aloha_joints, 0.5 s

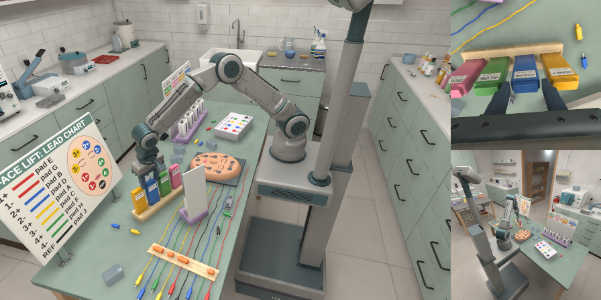R joints -29 43 16 83 -26 53 80, 550 360 141, 16 -7 -98, 41 91 0, 49. Torso joints 564. Base. Camera 61 1022 831, 22 -78 -58, -96 -27 -1
[-0.509, 0.750, 0.286, 1.454, -0.448, 0.933, 1.400, 0.45, 0.564, 0.000, 0.000, 0.000]

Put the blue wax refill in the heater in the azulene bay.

[-0.513, 0.765, 0.279, 1.460, -0.453, 0.911, 1.407, 0.45, 0.564, 0.000, 0.000, 0.000]
